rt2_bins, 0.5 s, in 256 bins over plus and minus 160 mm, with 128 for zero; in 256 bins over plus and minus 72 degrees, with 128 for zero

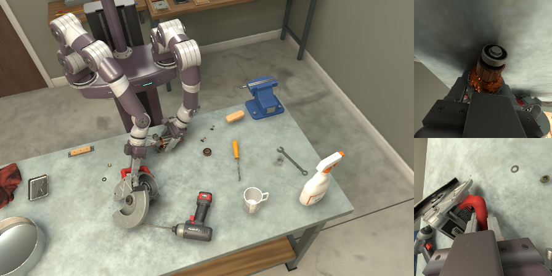R 476 -79 964, 45 -39 -80, -89 -29 -36, 22. L 347 81 924, 9 -62 -78, 99 13 0, 62. Base. Camera 1210 42 2007, -60 16 -78, 30 95 -3

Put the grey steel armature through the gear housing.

0 128 128 128 128 128 128 255 122 131 156 130 129 125 114 128 128 128
